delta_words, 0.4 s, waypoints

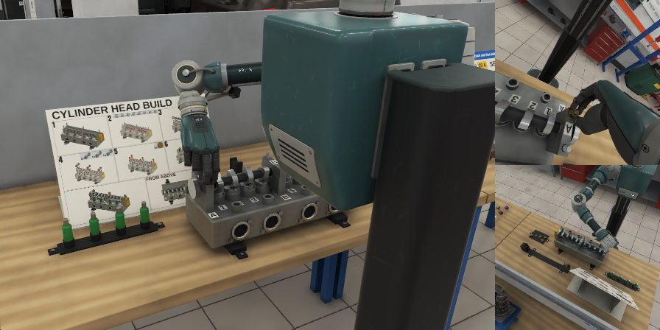R -78 467 950, -2 100 0, 33 0 -94, 5, tips 8 38 123, 24 59 125, 6 56 125, -10 42 56, -22 42 51. Base. Camera 640, 1 42 91, 100 -3 0

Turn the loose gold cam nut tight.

R right 5 away 5 cw 51 close 5t510520493i498492497m499491496r500500500l501499500 B500500499
